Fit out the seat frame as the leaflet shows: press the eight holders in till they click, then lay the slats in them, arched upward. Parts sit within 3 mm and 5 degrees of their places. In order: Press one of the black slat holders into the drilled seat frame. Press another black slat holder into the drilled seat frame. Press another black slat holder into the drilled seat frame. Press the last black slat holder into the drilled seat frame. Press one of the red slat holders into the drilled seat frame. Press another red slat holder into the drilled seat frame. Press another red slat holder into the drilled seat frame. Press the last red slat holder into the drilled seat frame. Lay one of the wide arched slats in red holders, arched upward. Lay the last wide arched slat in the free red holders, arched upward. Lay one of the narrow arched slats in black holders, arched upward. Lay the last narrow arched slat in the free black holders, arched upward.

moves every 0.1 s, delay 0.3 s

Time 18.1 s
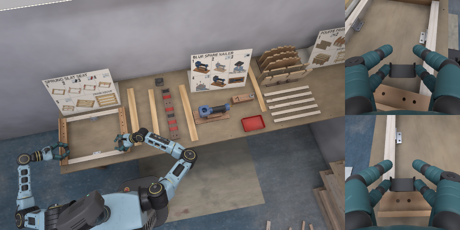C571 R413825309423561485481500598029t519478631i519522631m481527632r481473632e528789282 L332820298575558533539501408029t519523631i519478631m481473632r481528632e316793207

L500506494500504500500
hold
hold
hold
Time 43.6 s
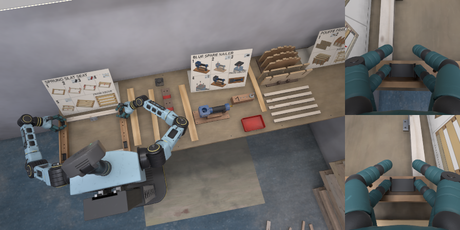C571 R408834366421559483479500598029t519477631i519522631m481527632r481473632e517793331 L312834346562577514521501402028t519522631i519478631m481473632r481528632e314795269

R501504500t500487500i500513500m500469486r500531486 L502503499t500513500i500487500m500531486r500469486
R501502500t500479500i500521500m500478491r500522491 L502501499t500521500i500479500m500522491r500478491
R501501500m500481492r500519492 Li500481500m500519493r500481493
Rm500483494r500516494 Lm500516494r500483494
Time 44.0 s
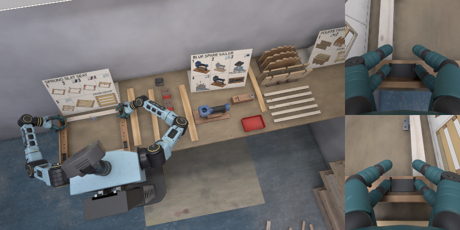C571 R408834366421559483479500598030t519477631i519523631m481527632r481473632e517794331 L312835346562577514521501402029t519523631i519477631m481473632r481527632e314795270

Rm500486495r500514495 Lm500513495r500485495
Rm500489497r500511497 Lm500510496r500488496
Rm500492497r500509497 Lm500508498r500491498
Rm500494498r500506498 Lm500505499r500493499
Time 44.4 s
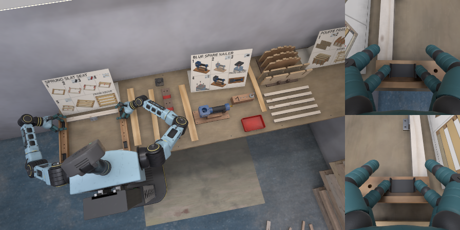C571 R407834366422560483479501598069t519457631i519542631m481528630r481472630e517794331 L312835346562577514521501402068t519543631i519458631m481472630r481529630e314795269

Rm500497499r500503499 Lm500502500r500496500
Rm500499500r500501500 Lm500499500r500499500
Rm500502500r500498500 Lm500497500r500501500
Rm500505501r500495501 Lm500495501r500504501
Rm500507501r500493501 Lm500492501r500506501
Rm500510501r500490501 Lm500489501r500509501
Rm500510500r500490500 Lm500491500r500510500
Rr500493500 Lm500493500r500508500
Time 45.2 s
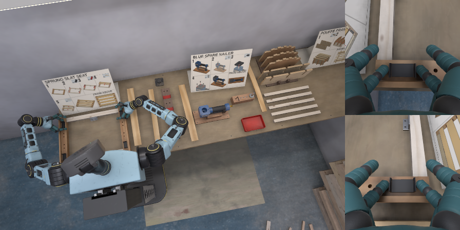C571 R408834366422560483479501598070t519457631i519543631m481532630r481468630e517793331 L312835346562577514521501402070t519543631i519457631m481468631r481532631e314795269

R502499499r500496500 L503498499
R502489499m500502500 L503490499m500498500r500503500
R502480499500501500500 L503481500
R503476498500507500500e499487510 L506473502501497500500
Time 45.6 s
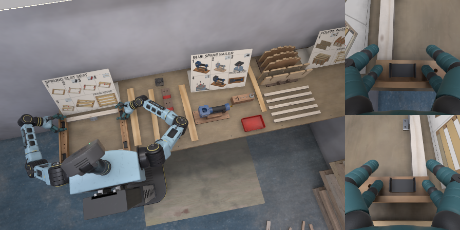C571 R408834366422560483479501598070t519457631i519543631m481542631r481458631e517793331 L312835346562577514521501402070t519543631i519457631m481458631r481541631e314795269

R503479496500513500500 L511469507501493499500
R504485494500518500500 L518469513500488499500
R505490493499521500500 L523471518500485498500
R505495493499522500500 L526474520501483498500
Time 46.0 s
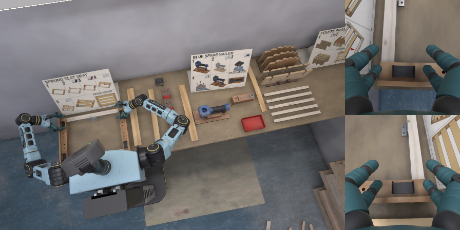C571 R408827366421560487484500599070t519457631i519543631m481543631r481457631e519791332 L313828347562577516523501403070t519543631i519457631m481457631r481543631e313794269

R504497493500523500500 L527476521502482498500
R503498493500523500500 L527477521502481498500
R503498492500523501500 L527478521502481497500
R504499493500523501500 L527478521502481497500
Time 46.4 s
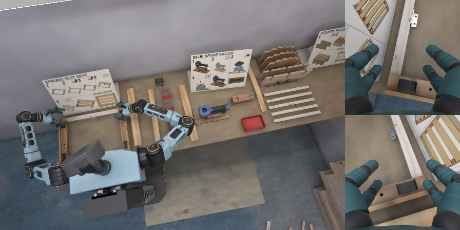C571 R409823364421561507510501600070t519457631i519543631m481543631r481457631e526786329 L320818354559576527541501409070t519543631i519457631m481457631r481543631e314794269

R504500494500523500500 L527478522502482498500
R504501495500523500500 L527479522502482498500
R504501495500524500500 L527479522502482498500
R505501494500524500500 L528479522502481498500
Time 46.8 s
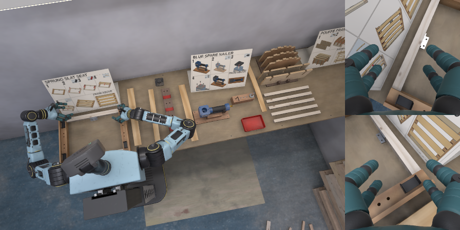C571 R409822362426561529537501593070t519457631i519543631m481543631r481457631e529789326 L329810362553574542561501421070t519543631i519457631m481457631r481543631e315797269

R505501494500524500500 L528479521502481498500
R505502494500524499500 L528478521502482498500
R504503494500524499500e453532500 L528479521502482498500
R504503493500524499500 L527479521502483499500
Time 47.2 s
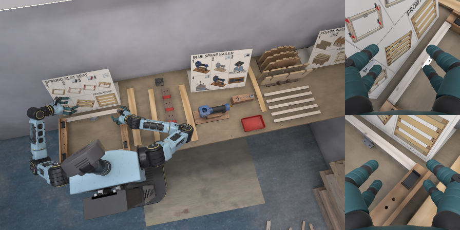C571 R410822360437561548561501579070t519457631i519543631m481543631r481457631e525797321 L338802370543572554577501437070t519543631i519457631m481457631r481543631e317798273

R504503494500522499500 L525481519502484499500
R504503494500519500500 L521484516502487499500
R504503496499515500500 L516488511502490499500
R503503497 L511493506
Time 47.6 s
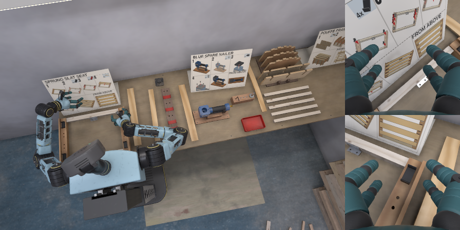C571 R411822358454561564581500558070t519456631i519543631m481543631r481457631e517806318 L347794378531570564590501455070t519543631i519457631m481457631r481543631e320798281

R502502499500504499500 L506497503501497500500
hold
R503502500 L502501500
hold
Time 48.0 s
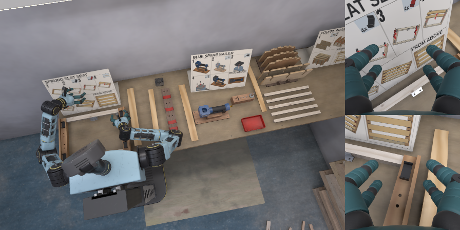C571 R412822357464562570589501545070t519457631i519543631m481543631r481457631e510811316 L351790382524569568594501466070t519543631i519457631m481457631r481543631e323797288

hold
hold
R503503500
L503502501
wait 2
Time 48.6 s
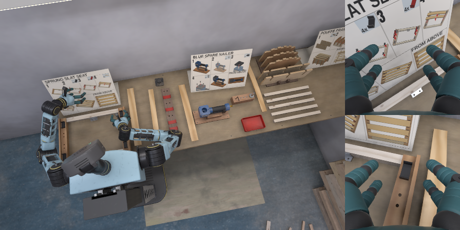C571 R412822357465562571590500544070t519457631i519543631m481543631r481457631e509811316 L351790382524569569594501467070t519543631i519457631m481457631r481543631e323797288

hold
B499499499
B496490495
B491477487
B485463480
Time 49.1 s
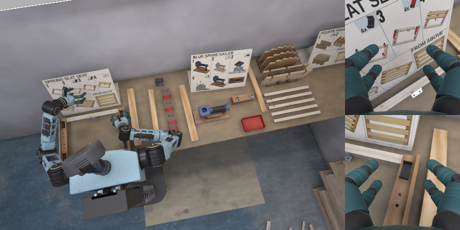C571 R412823357465562571590500544070t519457631i519543631m481543631r481457631e509811316 L352790382524569569594501467070t519543631i519457631m481457631r481543631e323798288

B481454475
L506499499 B480451473
B481455474
B484459476
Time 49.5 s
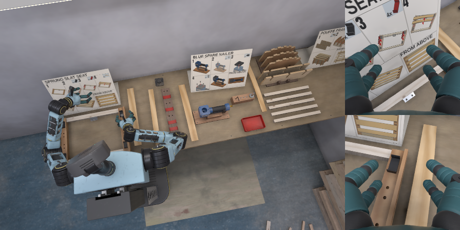C571 R424823355468562572591499541070t519457631i519543631m481543631r481457631e522811311 L365791383526569568593501463070t519543631i519457631m481457631r481543631e334798290

B490473487
B496489495
B497491495
B494480488
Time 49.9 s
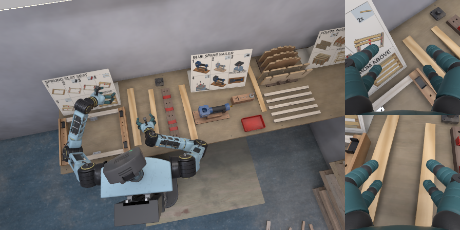C571 R458822351473561574594501534070t519457631i519543631m481543631r481457631e543812301 L401789383530569565590502456070t519543631i519457631m481457631r481543631e357798291

B490465480
B487453474
B486449472
B486452473
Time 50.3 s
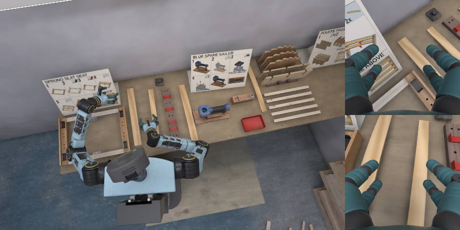C571 R462823350476562575595499531070t519457631i519543631m481543631r481457631e550813297 L405791383534569564589500454070t519543631i519457631m481457631r481543631e365798291

B488460478
B492473485
B497488493
hold
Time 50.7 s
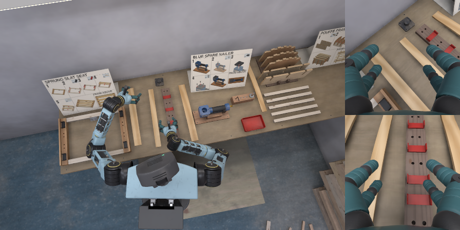C571 R496823345481562576597500523070t519457631i519543631m481543631r481457631e575813286 L443790383538569562585502447070t519543631i519457631m481457631r481543631e390798294

hold
hold
hold
hold
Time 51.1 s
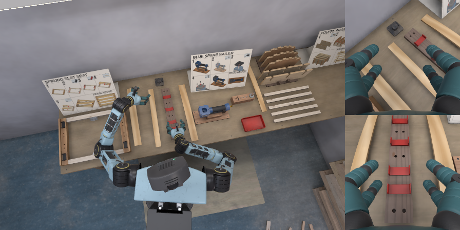C571 R505823342484562577598500521070t519457631i519543631m481543631r481457631e583813281 L453790382540569561583501444070t519543631i519457631m481457631r481543631e399798295

hold
R500501500
hold
hold
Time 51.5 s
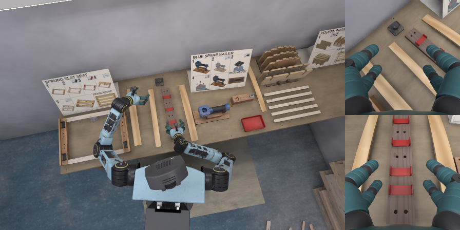C571 R504823342484562577598500521070t519457631i519543631m481543631r481457631e583813281 L452790382540569561583501444070t519543631i519457631m481457631r481543631e399798295

hold
L511499503501496500500
L522498507501491499500
R500501499 L534501513502485499500
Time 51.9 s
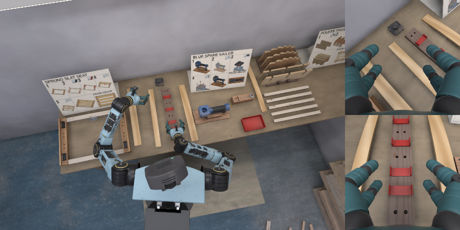C571 R504823343484562577598500521070t519457631i519543631m481543631r481457631e583813281 L452790382540569560583501444070t519543631i519457631m481457631r481543631e399798295

L542506516503481498500
R500500498 L545513517504479498500
L544518517504478498500
R499500498 L542523518505478499500
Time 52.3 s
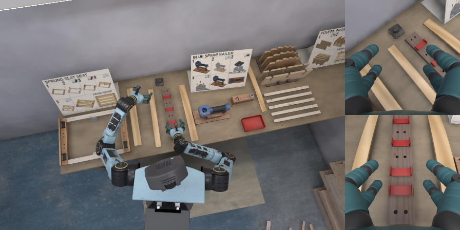C571 R504823343484562577598500521070t519457631i519543631m481543631r481457631e583813281 L458790385535568564588501452070t519543631i519457631m481457631r481543631e403799299

L539528518505478499500
R499501499 L537533518505478500500
L535538518505478500500e545503508
L532544517505479500500e545501506
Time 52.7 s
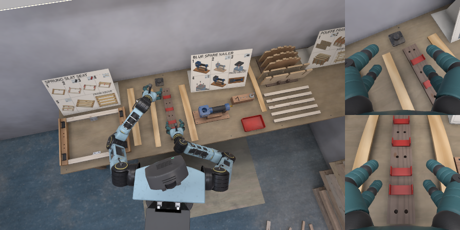C571 R504823342484562577598500521070t519457631i519543631m481543631r481457631e583813281 L473796392517565574597500477070t519543631i519457631m481457631r481544631e418802305

R499500498 L528547516504480500500e543499504
R499501498 L521544512503484500500
L513536508503489500500
L506523503
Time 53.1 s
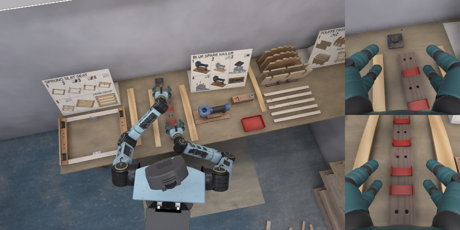C571 R504823342484562577598500521070t519457631i519543631m481543631r481457631e583813281 L485809399497561579600500504070t519543631i519457631m481457631r481544631e434804307

L502512500501498500500
hold
hold
hold
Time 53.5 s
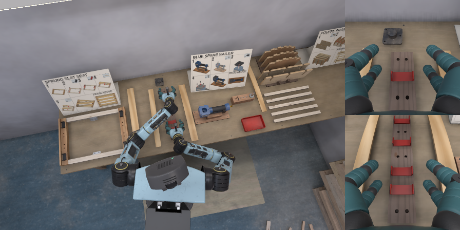C571 R504823342484562577598500521070t519457631i519543631m481543631r481457631e582813281 L490821403484558580598500520070t519543631i519457631m481457631r481544631e444804307

hold
hold
R498500499 L498501500
R497499499 L497500500
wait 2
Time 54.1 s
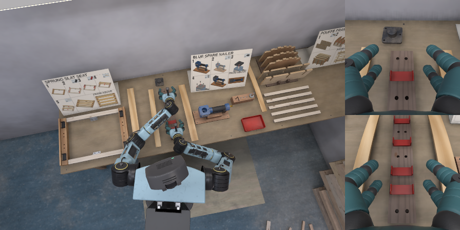C571 R503823342484562577598500521070t519457631i519543631m481543631r481457631e583813281 L491822403484558580598500520070t519543631i519457631m481457631r481544631e445804307

hold
hold
R500510499 L500509499
R500519499500501501500 L500519499
R500529499 L500529499500499500500
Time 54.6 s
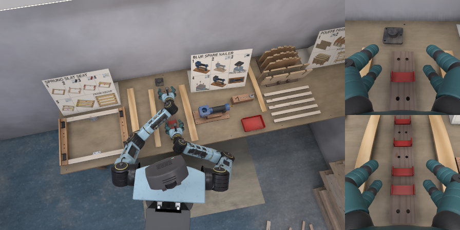C571 R503822342484562577598500521070t519457631i519543631m481543631r481457631e582813282 L490822403484558580598500520070t519543631i519457631m481457631r481544631e444804307

R500533499e505502492 L501534498
R500532499e504501494 L501532498
R500526499e503500496 L500526499
R500516498 L499516499
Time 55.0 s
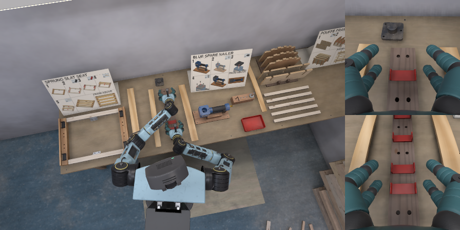C571 R503829342484562577598501520070t519457631i519543631m481543631r481457631e582814279 L490829403483558579598500521070t519543631i519457631m481457631r481544631e445805306

R500508498
hold
hold
hold
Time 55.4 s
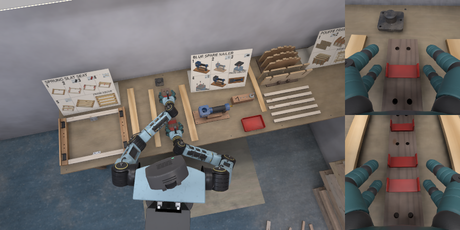C571 R503837342484562577598501520070t519457631i519543631m481543631r481457631e584815277 L490837403483558579598500521070t519543631i519457631m481457631r481544631e446807305

Rt500512500i500487500m500488500r500512500 Lt500489500i500511500m500512500r500489500
Li500512500
Rt500512500i500488500m500488500r500512500 Lt500489500i500512500m500512500r500489500
Rt500502499i500495499m500495499r500505499 Lt500497499i500505499m500505499r500495499
Rt500509498i500485497m500482497r500518497 Lt500491498i500515497m500517497r500482497
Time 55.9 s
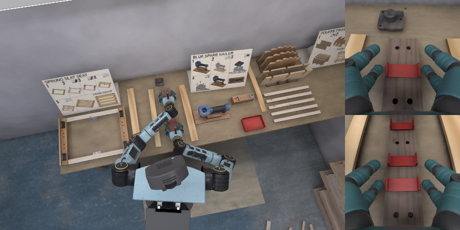C571 R503837342484562577598501520059t519463631i519538631m481538631r481462631e584814277 L490838403483558579598500521060t519538632i519461631m481462631r481539631e446807304

Rt500518495i500471491m500467490r500533490 Lt500482494i500529490m500532490r500467490
Rt500523492i500465485m500458483r500542483 Lt500476491i500536484m500542483r500458483
Rt500512496i500480492m500463487r500537487 Lt500487495i500521491m500537487r500463487
R499495499t500486505i500522507m500494500r500506500 L500497499t500514505i500479507m500506500r500494500
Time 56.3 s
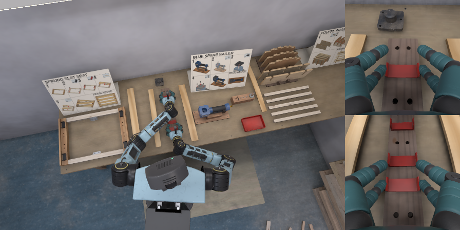C571 R503837342484562577598501520034t519473630i519524629m481534631r481466631e584814277 L490838403483558579598500521036t519527630i519475630m481466631r481535631e446807304

R499485499m500493500r500507500 L500489499t500517506m500507500r500493500
R499476500501498500500m500492500r500508500 L499481499t500514505m500508500r500492500e496495506
R500471500501494500500m500490500r500510500 L498475499500501500500m500510500r500490500
R500473500500488500500m500489499r500512499 L494473497500504500500m500511499r500488499
